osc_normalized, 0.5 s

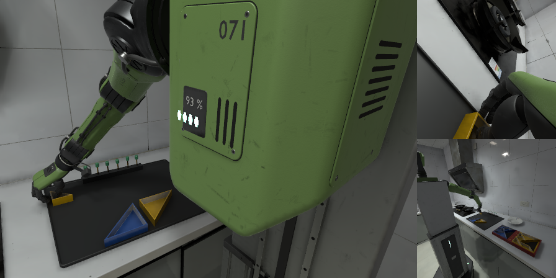R 137 -732 28, -8 -38 -92, 99 -13 -3, 12, tips 15 33 124, 23 59 125, 7 61 126, -10 41 66. Base. Camera 267 146 550, -65 -67 -36, -74 68 6

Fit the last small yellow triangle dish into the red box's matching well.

[-0.004, 0.002, -0.009, 0.000, 0.000, 0.000, 0.96, 0.004, 0.032, 0.000, 0.003, -0.031, 0.000, 0.000, -0.037, 0.000, 0.000, 0.000, 0.000, 0.000, 0.000, 0.000]
